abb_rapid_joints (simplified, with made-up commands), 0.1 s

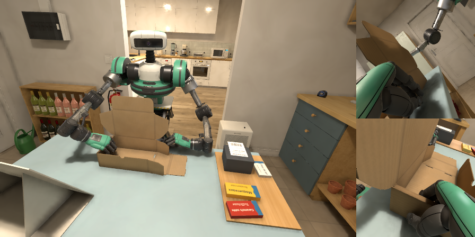R joints 67 18 -45 49 92 -100 -64, 526 -99 828, -40 5 -92, -6 100 8, 3, tips 20 41 122, 21 59 126, 4 58 123, -12 58 120, -27 56 109. L joints 22 35 -10 77 124 -90 -94, 442 180 824, 0 -78 -62, 3 62 -78, 0, tips 15 -41 123, 21 -51 126, 5 -50 125, -13 -51 122, -27 -53 109. Torso joints 220. Base. Camera 1177 303 1341, -90 -8 -43, -11 99 4
T_ROB_R: MoveAbsJ [66.6,17.8,-44.6,48.7,91.6,-99.5,-63.8], v10, fine, tool0;
T_ROB_R: g_MoveTo 2.6;
T_ROB_R: Set_thumb [19.6,41.2,121.8];
T_ROB_R: Set_index [21.5,59.2,125.7];
T_ROB_R: Set_middle [4.3,58.5,123.5];
T_ROB_R: Set_ring [-12.3,58.2,120.3];
T_ROB_R: Set_little [-27.1,56.1,108.7];
T_ROB_L: MoveAbsJ [21.9,34.7,-10.0,76.9,124.2,-90.4,-94.3], v10, fine, tool0;
T_ROB_L: g_MoveTo 0.0;
T_ROB_L: Set_thumb [14.8,-41.3,123.4];
T_ROB_L: Set_index [20.9,-51.3,125.6];
T_ROB_L: Set_middle [4.6,-49.6,125.0];
T_ROB_L: Set_ring [-12.6,-50.8,121.6];
T_ROB_L: Set_little [-26.8,-52.5,109.0];
Set_torso [219.8];
Set_base [0.0,0.0,0.0];

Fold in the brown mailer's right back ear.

T_ROB_R: MoveAbsJ [66.5,16.9,-45.0,46.2,91.2,-99.1,-64.5], v100, fine, tool0;
T_ROB_R: g_MoveTo 0.0;
T_ROB_R: Set_thumb [19.6,69.5,106.7];
T_ROB_R: Set_index [20.0,37.6,116.2];
T_ROB_R: Set_middle [4.8,53.0,121.0];
T_ROB_R: Set_ring [-12.3,56.2,120.3];
T_ROB_R: Set_little [-26.7,55.4,108.7];
T_ROB_L: MoveAbsJ [30.9,32.5,-14.7,67.6,123.1,-92.4,-95.5], v400, fine, tool0;
T_ROB_L: Set_thumb [15.5,-44.4,123.0];
T_ROB_L: Set_index [20.8,-48.3,124.7];
T_ROB_L: Set_middle [4.2,-48.4,124.3];
T_ROB_L: Set_ring [-12.6,-51.0,121.6];
T_ROB_L: Set_little [-27.5,-52.7,109.1];
Set_torso [218.5];
Set_base [0.0,-0.1,0.0];
